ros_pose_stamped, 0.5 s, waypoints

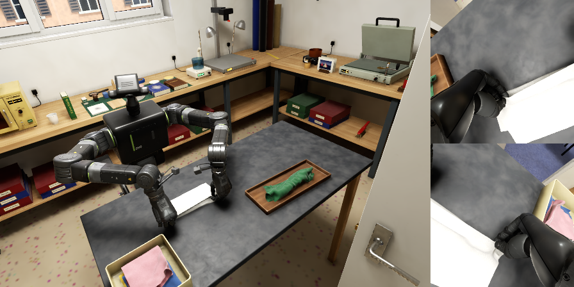R 590 -122 31, -33 8 -94, 94 0 -33, 0, tips 19 44 124, 24 54 127, 8 49 126, -12 47 121, -27 49 109. L 594 86 31, -55 -8 -83, -83 -1 56, 0, tips 12 -47 120, 22 -56 125, 4 -58 126, -13 -54 122, -28 -55 109. Base. Camera 1292 -344 823, -70 47 -54, 59 80 -8
right_pose: {position: {x: 0.5903, y: -0.1220, z: 0.0309}, orientation: {x: -0.701, y: -0.692, z: 0.091, w: 0.146}}
right_gripper: {position: 0.0000}
right_thumb: {thumb_x: 0.0191, thumb_y: 0.0443, thumb_z: 0.1237}
right_index: {index_x: 0.0236, index_y: 0.0535, index_z: 0.1267}
right_middle: {middle_x: 0.0076, middle_y: 0.0486, middle_z: 0.1258}
right_ring: {ring_x: -0.0124, ring_y: 0.0468, ring_z: 0.1215}
right_little: {little_x: -0.0271, little_y: 0.0492, little_z: 0.1092}
left_pose: {position: {x: 0.5940, y: 0.0857, z: 0.0314}, orientation: {x: 0.688, y: -0.664, z: -0.178, w: 0.233}}
left_gripper: {position: 0.0000}
left_thumb: {thumb_x: 0.0124, thumb_y: -0.0472, thumb_z: 0.1204}
left_index: {index_x: 0.0221, index_y: -0.0558, index_z: 0.1250}
left_middle: {middle_x: 0.0041, middle_y: -0.0579, middle_z: 0.1255}
left_ring: {ring_x: -0.0127, ring_y: -0.0541, ring_z: 0.1219}
left_little: {little_x: -0.0284, little_y: -0.0553, little_z: 0.1094}
base: {forward: 0.0000, left: 0.0000, turn_left: 0.000}

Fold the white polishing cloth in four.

right_pose: {position: {x: 0.5903, y: -0.1222, z: 0.0309}, orientation: {x: -0.701, y: -0.692, z: 0.090, w: 0.146}}
right_thumb: {thumb_x: 0.0193, thumb_y: 0.0758, thumb_z: 0.1063}
right_index: {index_x: 0.0180, index_y: 0.0282, index_z: 0.1145}
right_middle: {middle_x: 0.0046, middle_y: 0.0375, middle_z: 0.1192}
right_little: {little_x: -0.0272, little_y: 0.0492, little_z: 0.1092}
left_pose: {position: {x: 0.5939, y: 0.0859, z: 0.0314}, orientation: {x: 0.688, y: -0.664, z: -0.179, w: 0.233}}
left_gripper: {position: 0.0244}
left_thumb: {thumb_x: 0.0152, thumb_y: -0.0265, thumb_z: 0.1244}
left_index: {index_x: 0.0213, index_y: -0.0667, index_z: 0.1252}
left_middle: {middle_x: 0.0042, middle_y: -0.0660, middle_z: 0.1255}
left_ring: {ring_x: -0.0128, ring_y: -0.0665, ring_z: 0.1212}
left_little: {little_x: -0.0279, little_y: -0.0687, little_z: 0.1094}
base: {forward: 0.0000, left: -0.0001, turn_left: 0.000}
